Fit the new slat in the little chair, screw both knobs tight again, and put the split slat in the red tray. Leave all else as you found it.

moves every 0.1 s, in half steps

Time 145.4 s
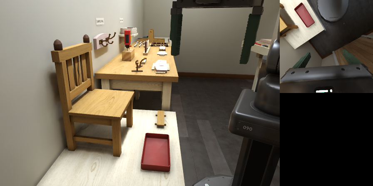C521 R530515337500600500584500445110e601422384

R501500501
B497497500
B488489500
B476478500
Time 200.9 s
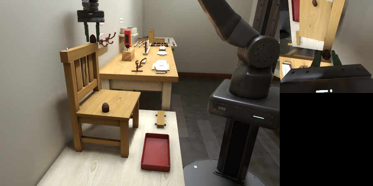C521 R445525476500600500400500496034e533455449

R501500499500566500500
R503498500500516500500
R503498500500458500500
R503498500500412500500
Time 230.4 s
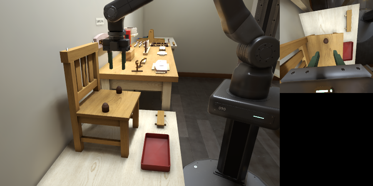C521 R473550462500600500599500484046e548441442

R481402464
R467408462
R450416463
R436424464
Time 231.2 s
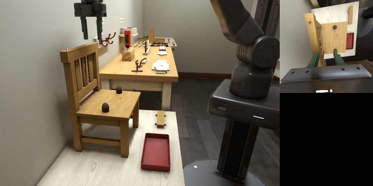C521 R452519448501600500599499484046e541447436

R474486490
hold
hold
R504498501
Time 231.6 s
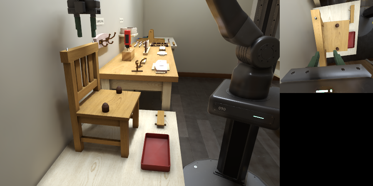C521 R446517446501600500599500484046e538450435

R499502501
R482518505
R466538508
R471554506499502501500
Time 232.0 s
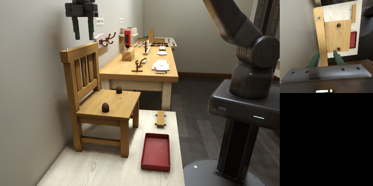C521 R443521447501600500599499484046e534454435

R486556504
R499552501
R501544501501500501463
R503526500
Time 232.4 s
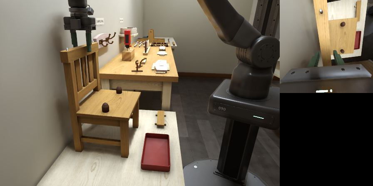C521 R440532447500600500599500483046e531457436

R503508500
R503500500
hold
hold
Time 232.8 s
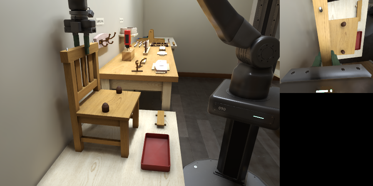C521 R440534447500600500599500483027e531457435

hold
hold
R503490500
R503482500
R503466500
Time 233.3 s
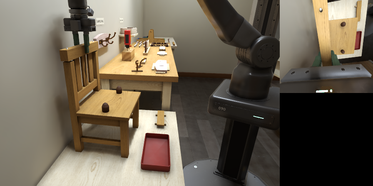C521 R440532447500600500599500483028e531457435

R504456501
R504444501
R507442501
R527452497
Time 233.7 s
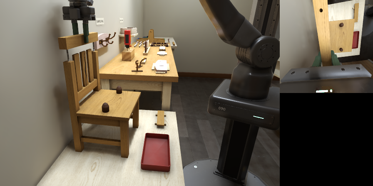C521 R441521447500600500599501484028e533455436

R553472491
R579506487
R590540486
R590562486
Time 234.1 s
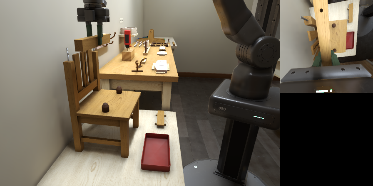C521 R457525444499600500599501483028e545444435

R584572487
R577580489
R570586490
R565592491
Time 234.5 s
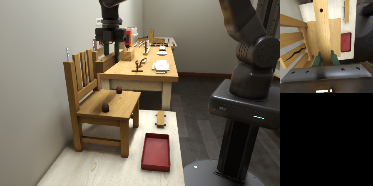C521 R472543442500600500599500483028e552438434

R560594489
R557594490
R556592491
R546584493
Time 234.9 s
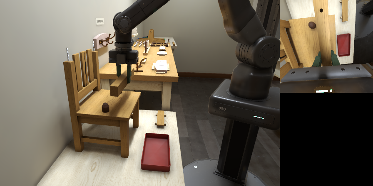C521 R484564440500600500599500483028e550440432

R534576495
R521564497
R511556499
R506546500
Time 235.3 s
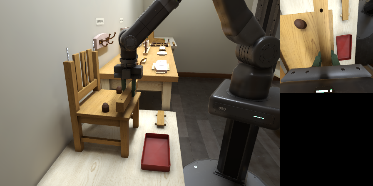C521 R487578439500600500599500483028e544445430

R503540500500500500518
R503524500
R500508500
R503500500
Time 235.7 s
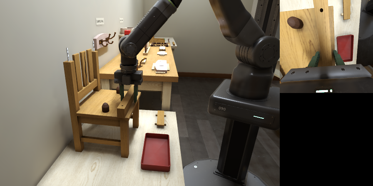C521 R487582439500600500599500483046e540448430

hold
hold
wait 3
R501470501
R500442500499500501503
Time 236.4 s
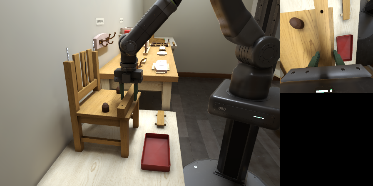C521 R487579439500600500599500483046e542447430

R494428500496506510500
R489434501495516517500
R483452501493522523500
R480470501490524526500
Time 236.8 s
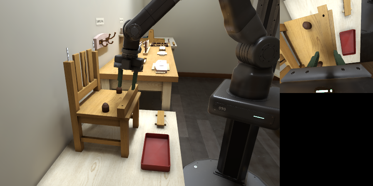C521 R485567439489599497596510474049e551439432

R480480501490524526500
R477480501489526528500
R479484500487526526500
R479484503487524526500
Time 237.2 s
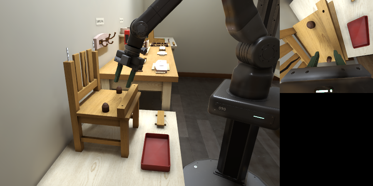C521 R479563440467594493584526453049e556436434

R479482503487524526500
R479482503487526526500
R479482503487526526500
R480482501486524528500
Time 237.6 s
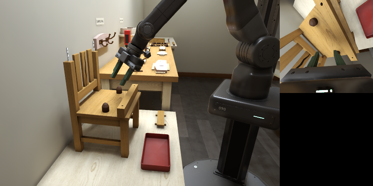C521 R475560440450586492570535438049e558434434

R477480501485524526500
R479480503485524526500
R478480504485522526500
R479480503485522526500
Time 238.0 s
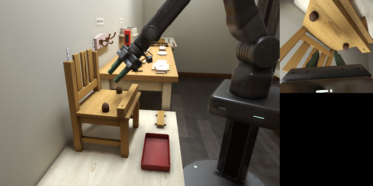C521 R469556441431572494548539421049e558434434

R479480503482522527500
R479480503482522527500
R480480504483522528500
R480478504483520528500
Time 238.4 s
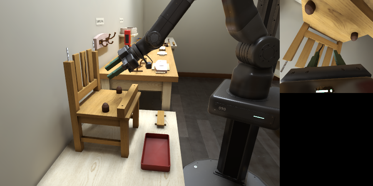C521 R465552442418557498527535410049e556436433

R480478504483520528500
R480478504482518529500
R480478504482518529500
R480476504482518529500
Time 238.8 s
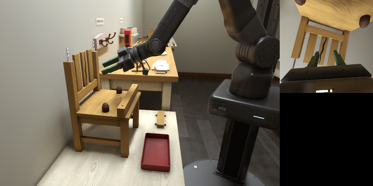C521 R460547443408538503508526404049e551439431

R480476504482516529500
R482478505482514529500
R482478508481514531500
R482476505482514532500
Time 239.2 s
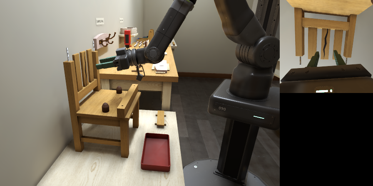C521 R456543444403521509494515401049e545444429

R483478504483512531500
R486480504485510529500
R492484503490508523500
R496488502495506514500
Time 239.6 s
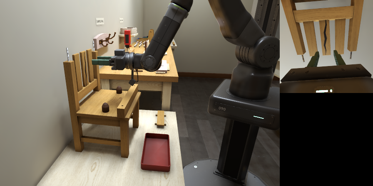C521 R453539445401501516484501401049e539450426

R499492501496502507500
hold
hold
hold
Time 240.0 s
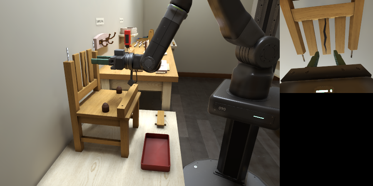C521 R452539445401500516484500401049e538450426

R486514504
R468530506
R455532508
R456524507
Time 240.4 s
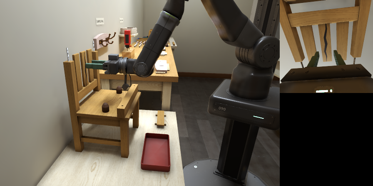C521 R445544447401500516484500401049e533456426

R462512506
R468502506500500500471
R482498505
R496498502
